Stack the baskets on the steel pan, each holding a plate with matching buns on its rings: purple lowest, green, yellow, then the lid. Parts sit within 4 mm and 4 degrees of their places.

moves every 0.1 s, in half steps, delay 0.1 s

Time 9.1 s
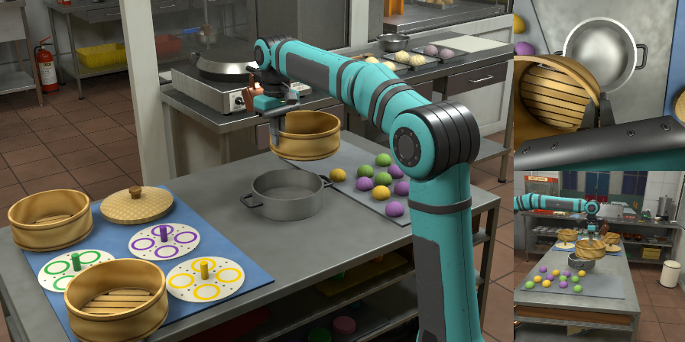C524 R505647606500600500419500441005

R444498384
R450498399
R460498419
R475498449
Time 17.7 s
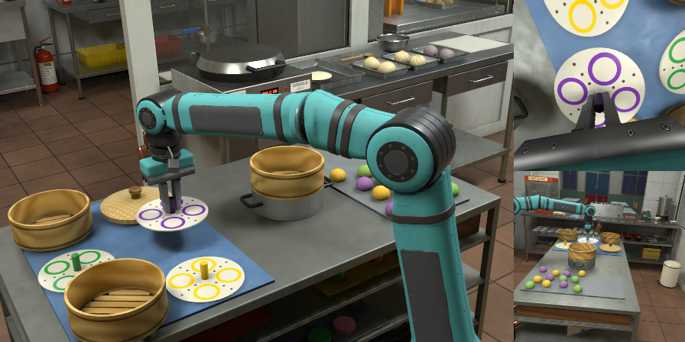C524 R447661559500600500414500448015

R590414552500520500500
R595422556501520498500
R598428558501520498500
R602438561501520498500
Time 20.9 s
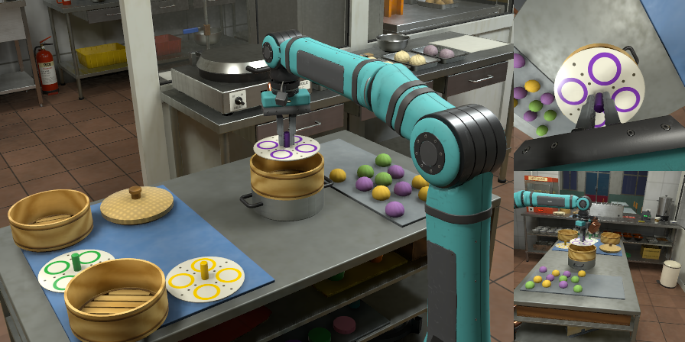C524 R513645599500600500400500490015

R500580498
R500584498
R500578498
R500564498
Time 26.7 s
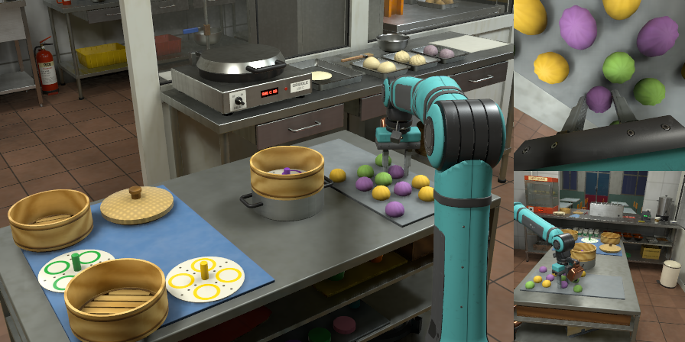C524 R588681630500600501400500505043

hold
hold
hold
hold
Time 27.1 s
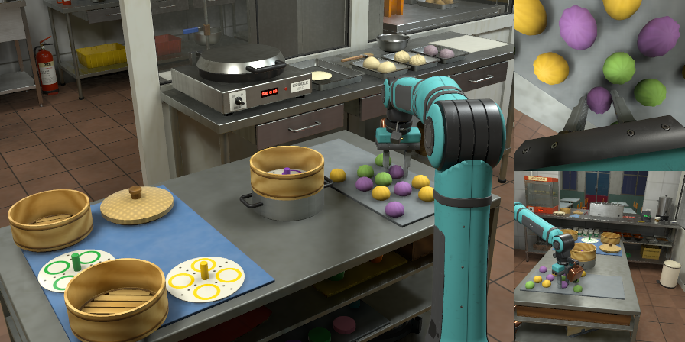C524 R588681630500600500400500505041

R500472498
R496446496
R484416493500502500500
R467406490500506500500
R439408481500510500500
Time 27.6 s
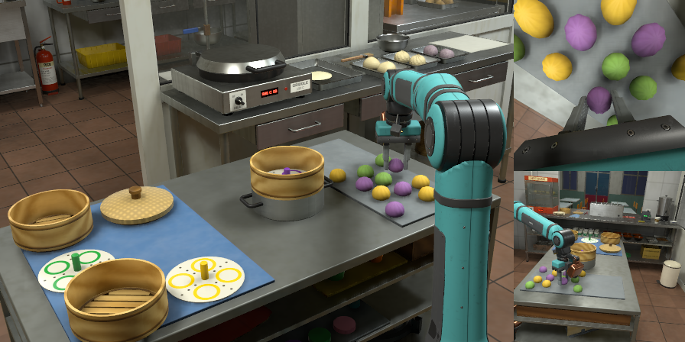C524 R587674630500600501400500505041

R416418475500510500500
R395428468500510500500
R388438466500512500500
R384444466500512500500
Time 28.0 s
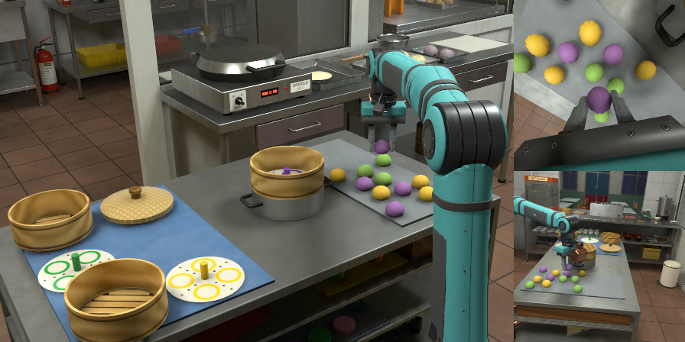C524 R575660627500600500401500511041

R383450464498512500500
R382454465498512502500
R380458463500512502500
R379466463500512502500
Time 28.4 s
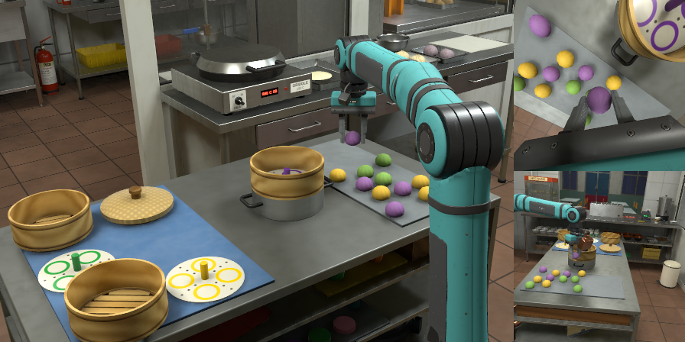C524 R554651621501600500402501518041

R376472462500510500500
R375480464500510500500
R379486465500510502500
R395494469500510502500
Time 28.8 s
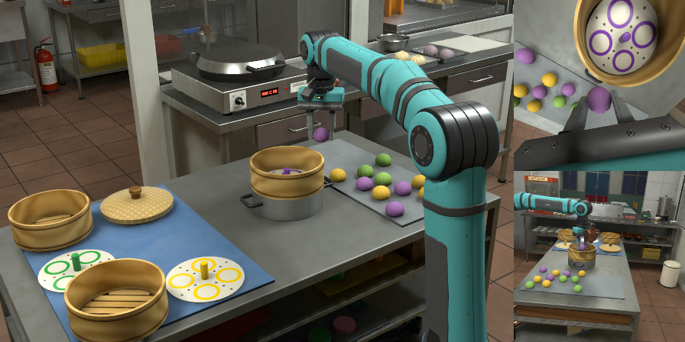C524 R533646615501600500403501525041

R416496473499508502500
R449498483
R476498490
R495498497500502500500
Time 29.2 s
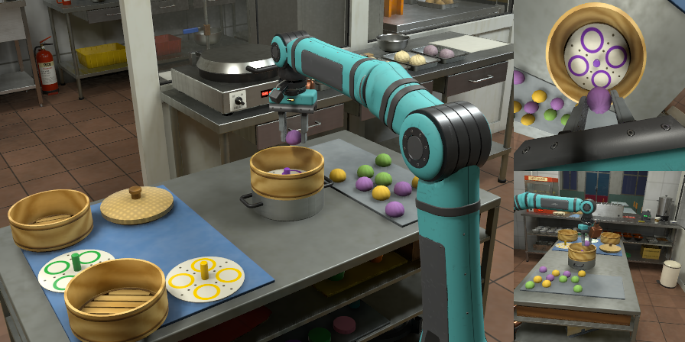C524 R517645611500600500404500529041

hold
hold
R501524497
R501550497
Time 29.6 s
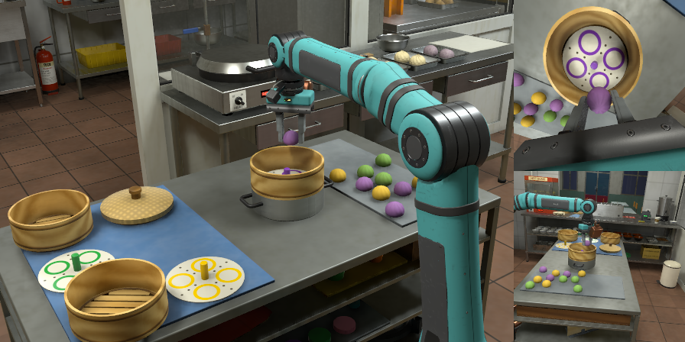C524 R516645611500600500405500530041

R501576497
R499586498
R499580498
R499566498
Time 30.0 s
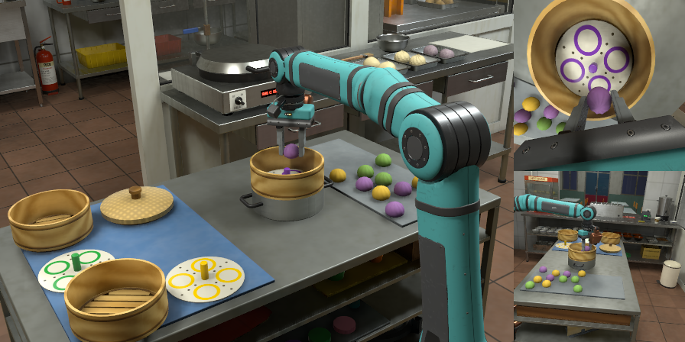C524 R517657611500600500405500530041

R501544497
R501526497501500502512
R501512497
hold
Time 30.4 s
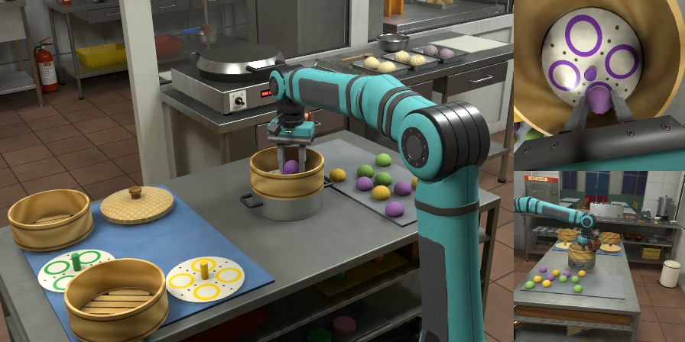C524 R517666611500600500405500530047

hold
hold
hold
R499472498
R499444498
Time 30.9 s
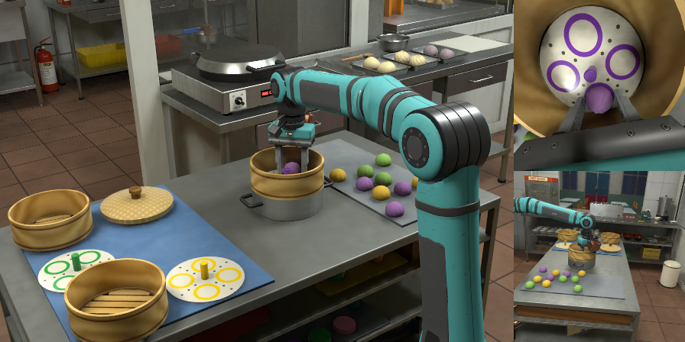C524 R517667611500600500405500530053

R501410497
R506392498500500500505
R521396500
R544416501
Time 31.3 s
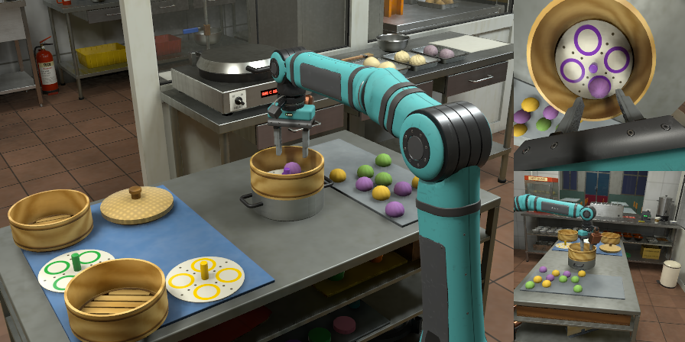C524 R517650611499600500405500530058

R576450503
R604478505
R619508504
R621532504
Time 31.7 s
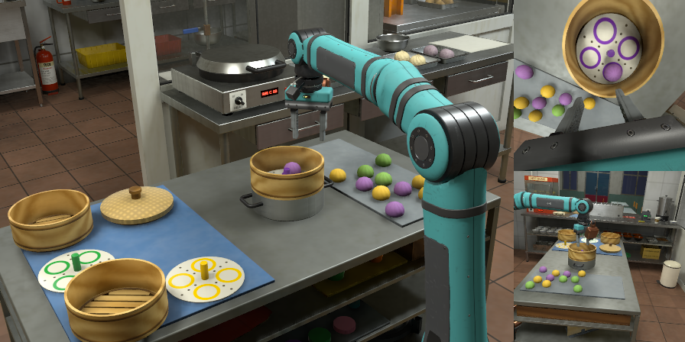C524 R533645612499600500405499530058

R614554504
R607568506
R600576504501500497500
R594580504
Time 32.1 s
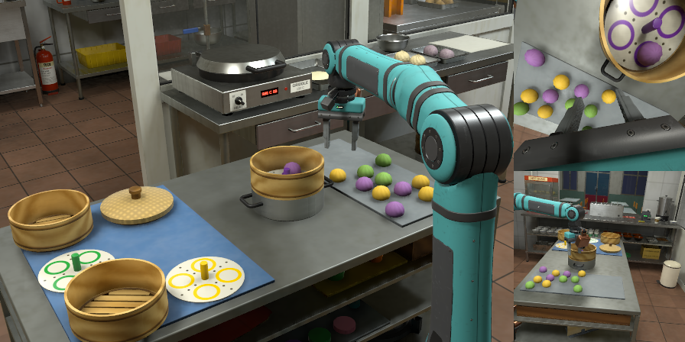C524 R552656613499600500405499530058

R578572501
R559558500
R534534500
hold
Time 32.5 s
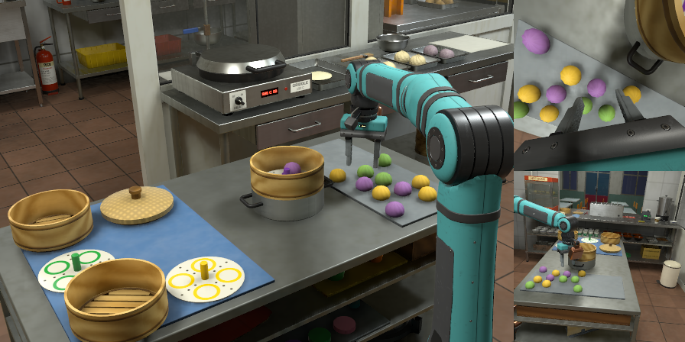C524 R564667613500600500405500530058

hold
hold
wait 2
R499518498500500500497
R499538498500500500496
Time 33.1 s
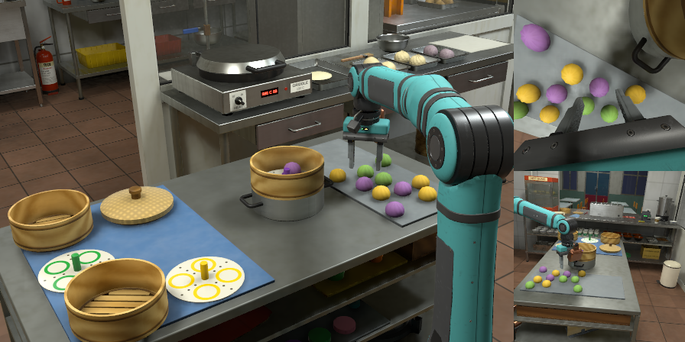C524 R564668614500600500405500530056

R499558498
R499562498500500500497
R499554496
R499538496500500500497
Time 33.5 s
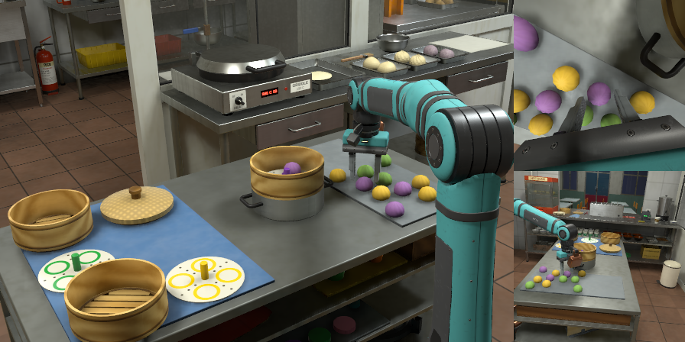C524 R564677614500600500405500530051

R501518496
R501506497502500499497
hold
R499498498500500500497
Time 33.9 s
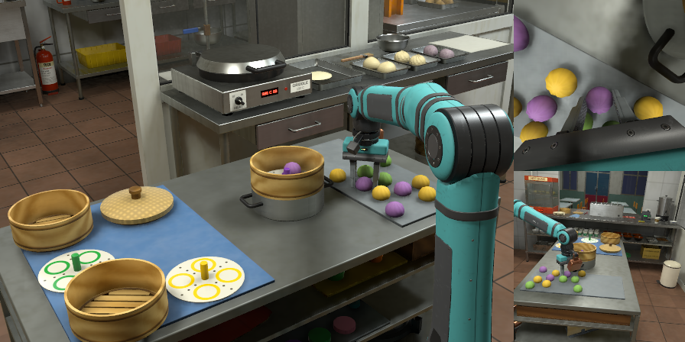C524 R564681614500600500405500530045

hold
hold
hold
R499498498502500499497
R499498498502500499496
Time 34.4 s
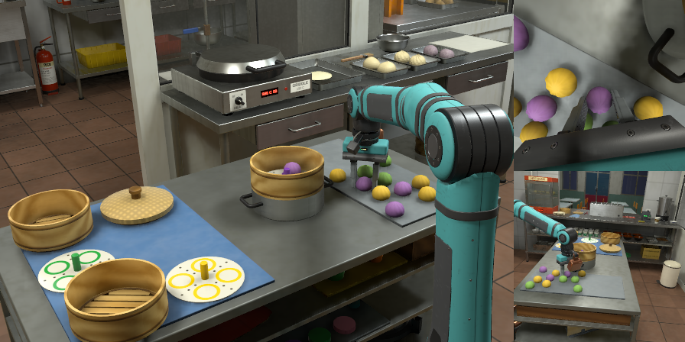C524 R564681614500600500405500530042

hold
hold
R499472496
R498444494
R489408491
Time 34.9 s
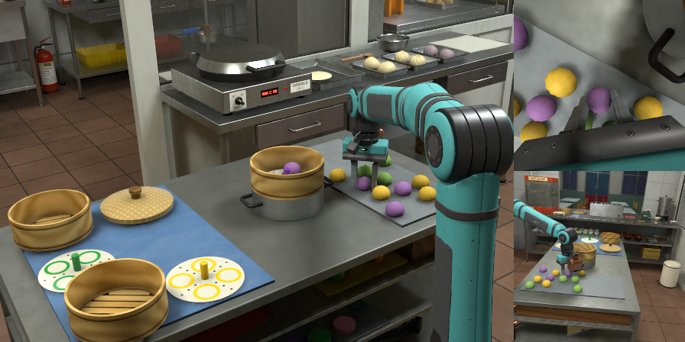C524 R564679614500600500405500530039

R474390483
R452386475
R435390466
R420400458
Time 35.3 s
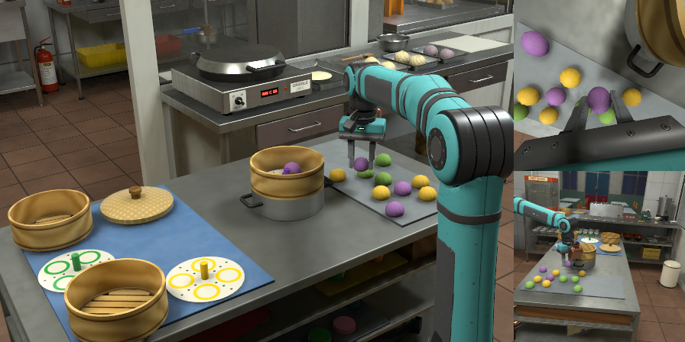C524 R559661611500600500405500530039

R410412453
R400430448
R390448445
R385468442
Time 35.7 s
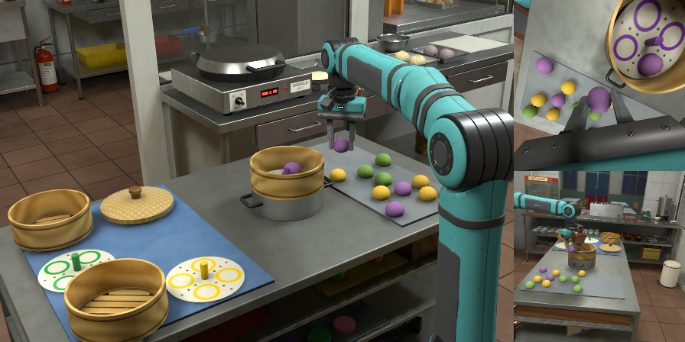C524 R543647603501600501405500530039

R381484441
R381496441
R383502443
R400506448499500503500
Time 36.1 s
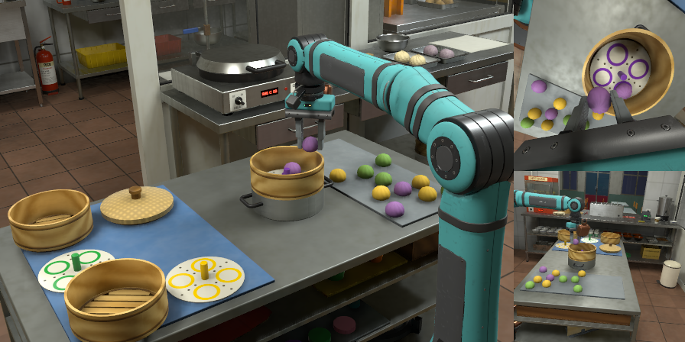C524 R525644595501600501405501530039

R420506458
R452504473
hold
hold
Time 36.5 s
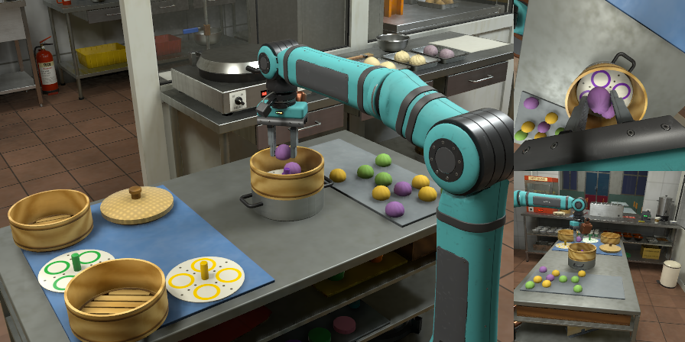C524 R509645587500600500405500530039

hold
hold
hold
R500524500
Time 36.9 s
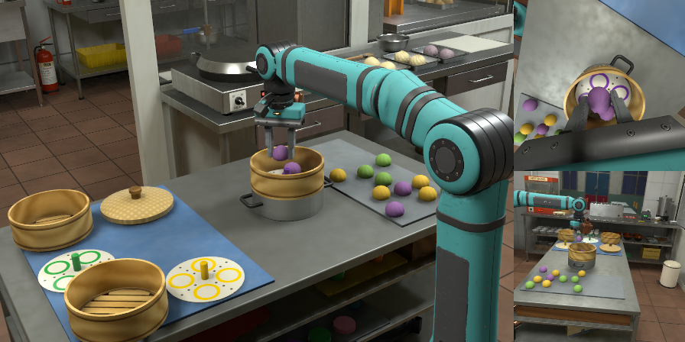C524 R509645587500600500405500530039

R500550500
R500576500
R501584497
R503578497
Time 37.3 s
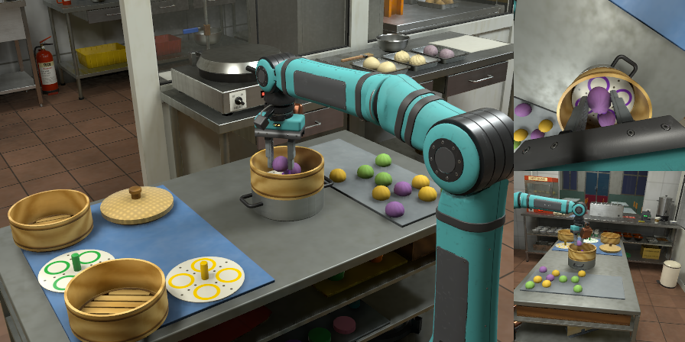C524 R509657587500600500405500530039

R501566497
R501546497
R499528498500500500514
R501512497
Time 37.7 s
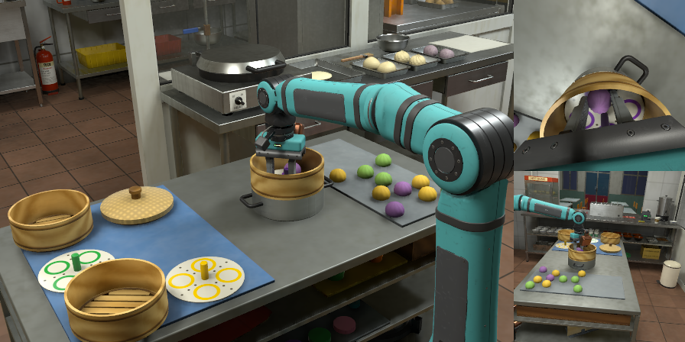C524 R509666587500600500405500530039

hold
hold
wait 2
R501470497
R501440497
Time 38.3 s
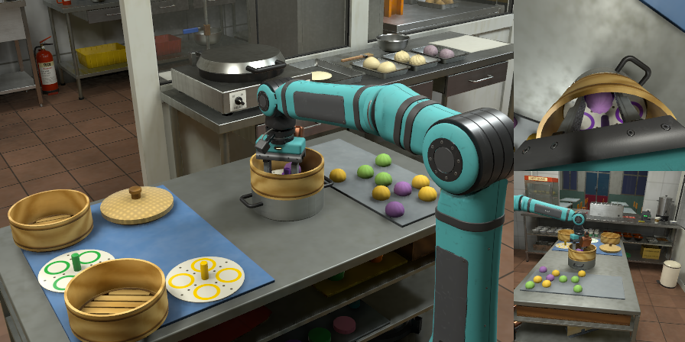C524 R509667587500600500405500530053

R503404497502496499500
R508388498500494500505
R530396495500486500500
R556420492500480500500
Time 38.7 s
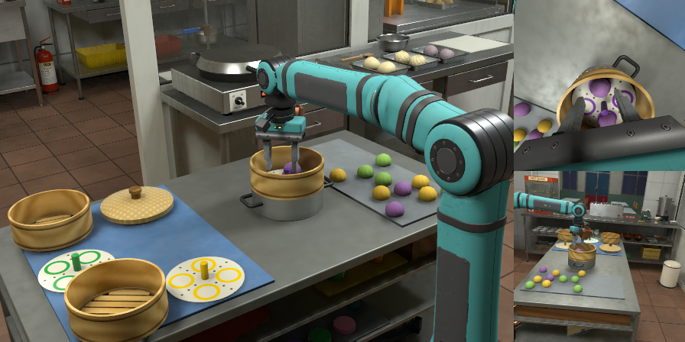C524 R510649587500600500404500527058

R591456485500472500500
R617486480500468500500
R630512479500466500500
R634526479500464500500
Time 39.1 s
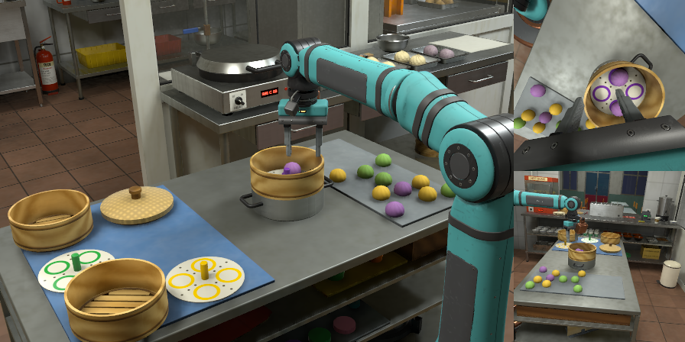C524 R528645584499600500400499509058

R633534480500464498500
R631540479500464498500
R628548481500466498500
R626556481502466498500
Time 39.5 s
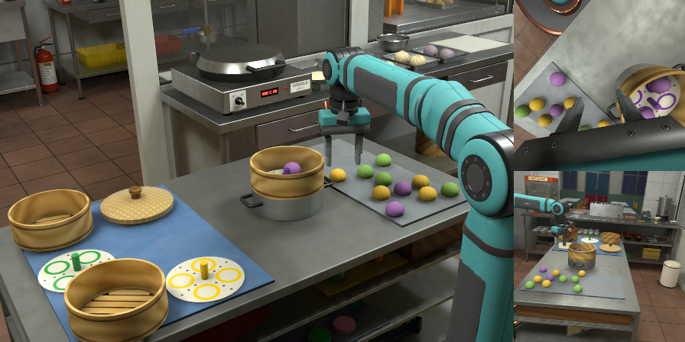C524 R551652581499600500401499487058

R621564483502466498500
R613568481500466498500
R596562483500470500500
R575552486500476500500
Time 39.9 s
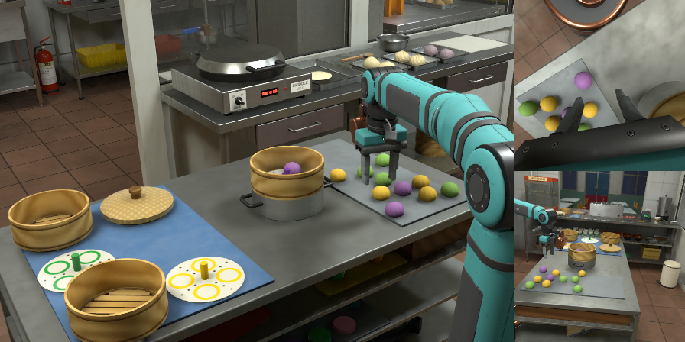C524 R571663578499600500405499468058

R545532492501484498500
R521516495
R507502499501498498500
hold
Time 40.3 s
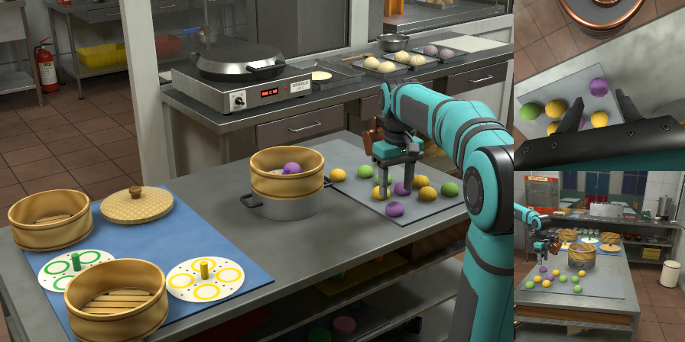C524 R577667577500600500408500461058

hold
R499518497500500500497
R499538497500500500496
R501558498
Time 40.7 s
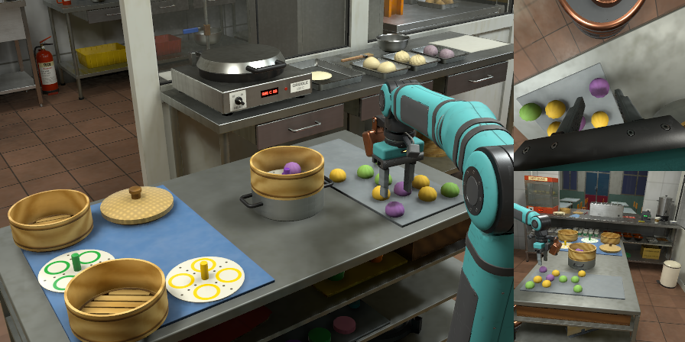C524 R577669577500600500408500462054

R501564498500500500497
R501554498
R501538498500500500497
R501518498
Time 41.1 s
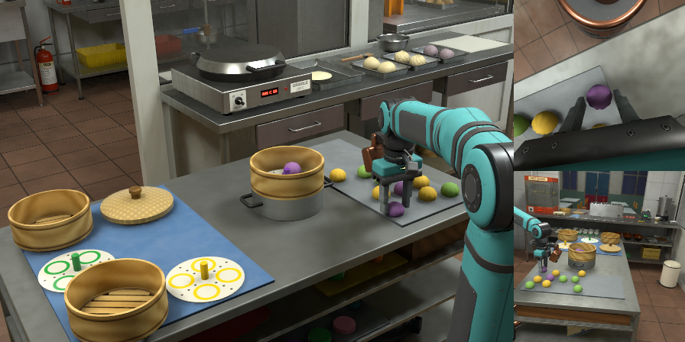C524 R577679577500600500408500461048

R501506498500500500497
hold
R499498497502500501497
hold
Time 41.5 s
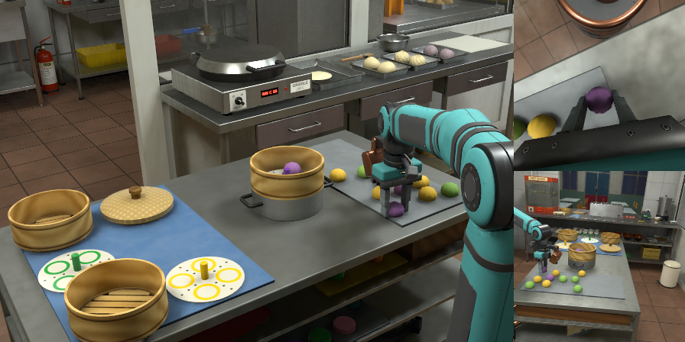C524 R577681577500600500408500461044

hold
R501498498
R501498498500500500497
R501498498500500500496
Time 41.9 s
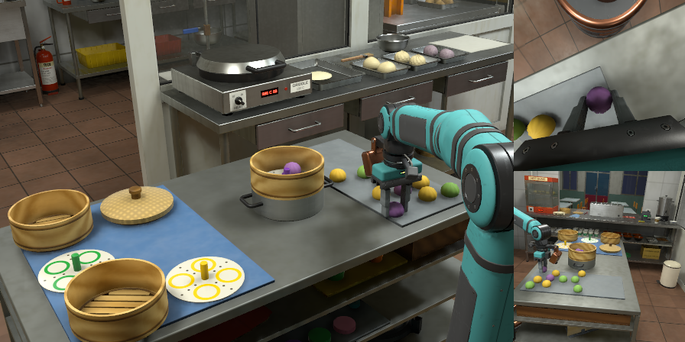C524 R577681577500600500408500462042

hold
hold
hold
R501470498
R498440499500498500500
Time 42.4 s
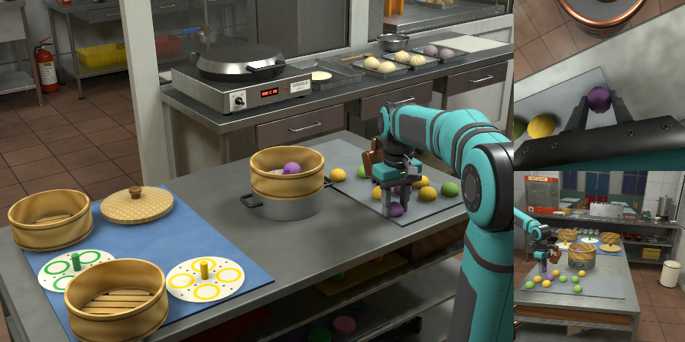C524 R577681577500600500408500462039

R482410506500488500500
R462400512500476500500
R434400521500464500500
R413408528500460500500
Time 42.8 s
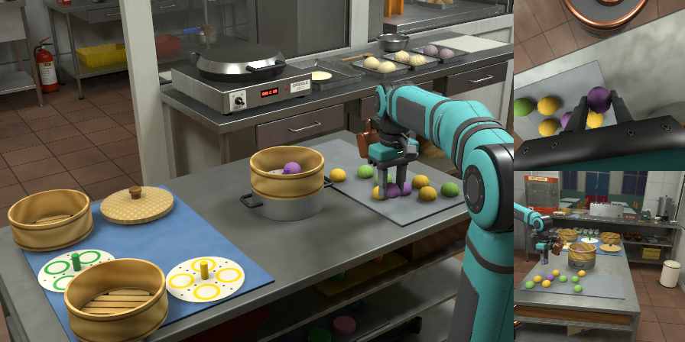C524 R573667579500600500411500454039

R397416532500458500500
R389424535500458500500
R383434537500458500500
R378444539500458500500
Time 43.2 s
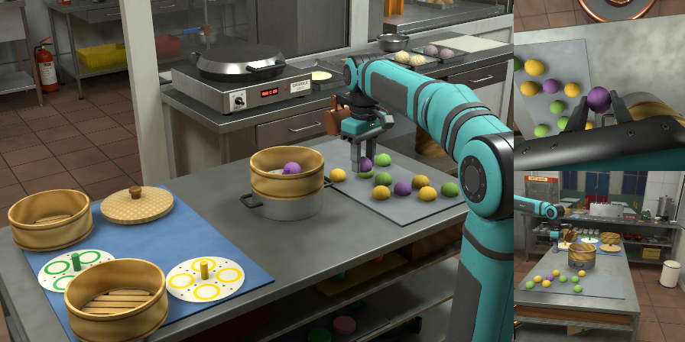C524 R553651586501600500428501431039

R375460541499458501500
R377472540499458501500
R390486535500464503500
R410496529501470502500
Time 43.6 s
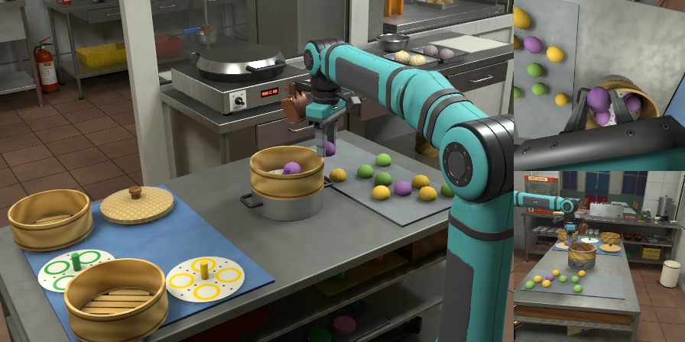C524 R534645592501600500445500417039

R444500516501482502500
hold
hold
hold
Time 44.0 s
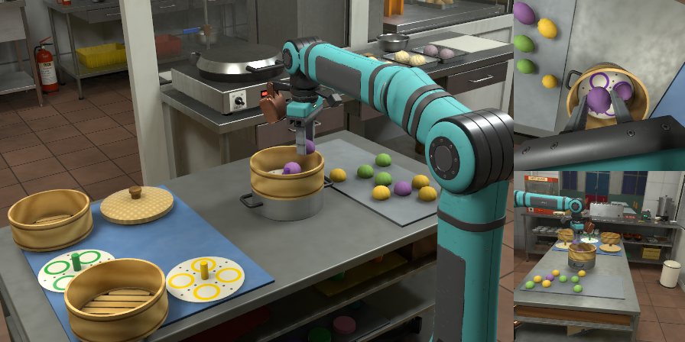C524 R524646595500600500454500411039

R502522499
R502550499
R502576499
R501586497
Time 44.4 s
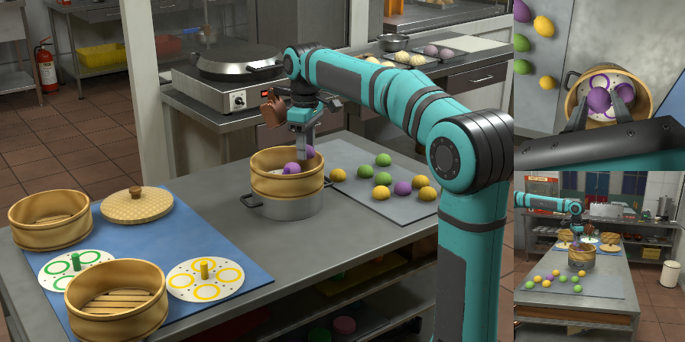C524 R525653595500600500454500411039

R501580497
R501566497
R501544497
R501526497500500500515
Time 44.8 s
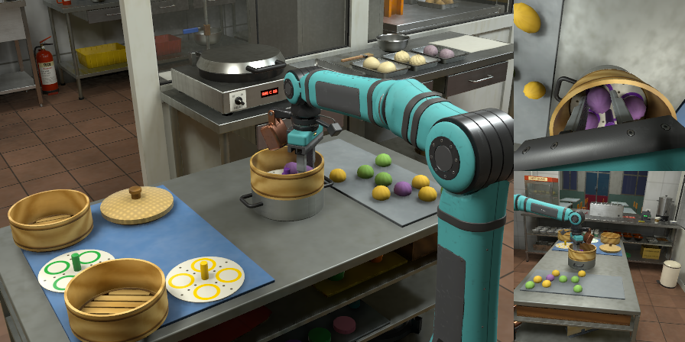C524 R525664595500600500454500411039

R501512497
hold
hold
hold
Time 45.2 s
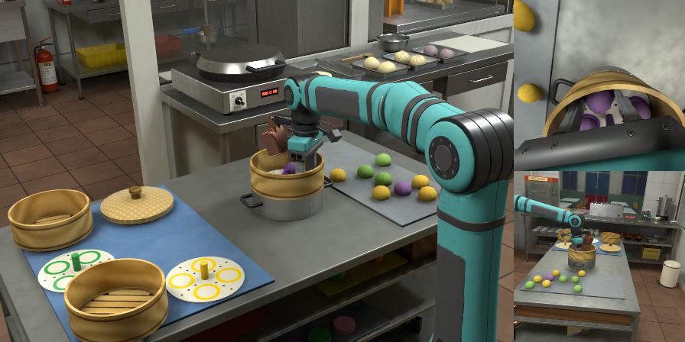C524 R525667595500600500454500411054

hold
R499472498
R499444498
R501408497
R505392497500498500505
R525396501
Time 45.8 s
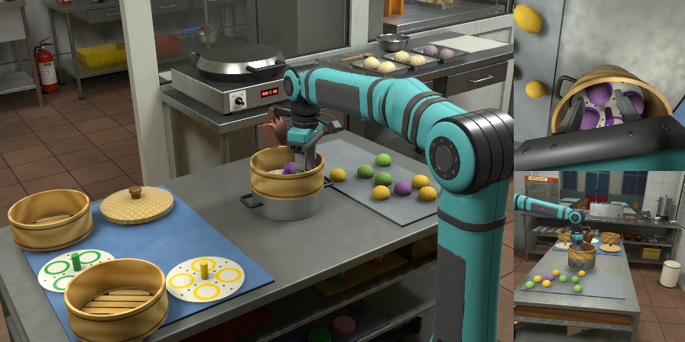C524 R524659595500600500454500411054

R547416505500496500500
R581450510500494500500
R606480514500494500500
R622510516500494500500
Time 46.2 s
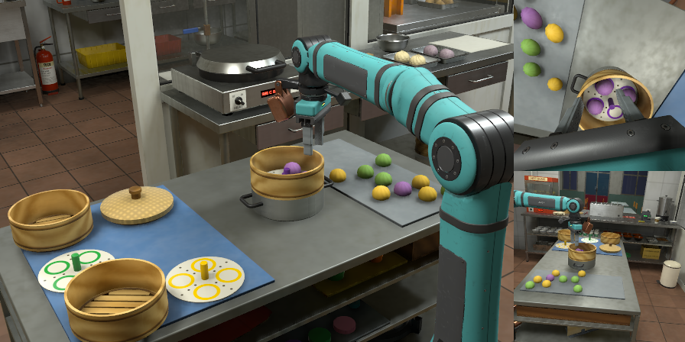C524 R534644596500600500456500410059

R626530518500494500500
R622546516500492500500
R621554515501492497500
R618560515501492497500
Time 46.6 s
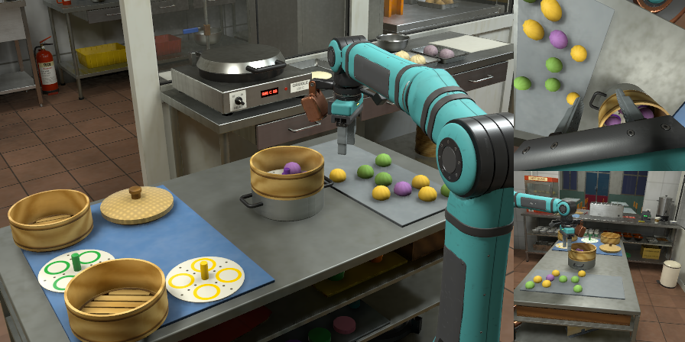C524 R552648599499600500460499409059

R617560515501492497500
R615562515
R611562514499494498500
R595554512502494499500
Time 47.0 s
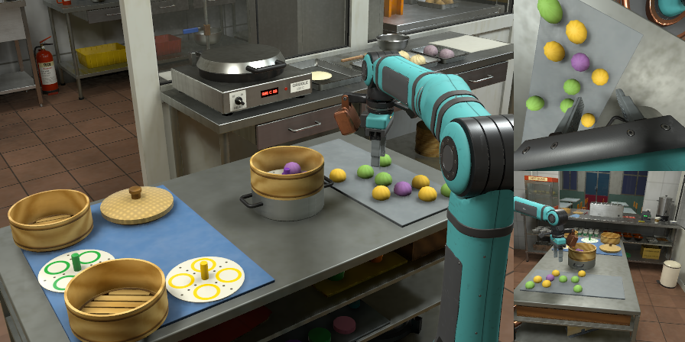C524 R573659602499600500464500407059

R574544508502494499500
R544524503
R521512499499498498500
hold
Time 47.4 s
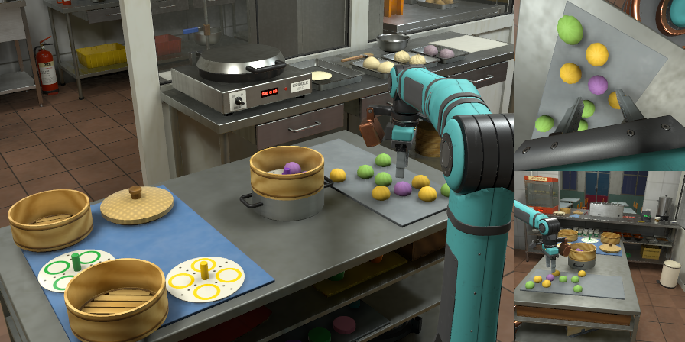C524 R587667604499600500467500406059

R499498498
hold
hold
hold
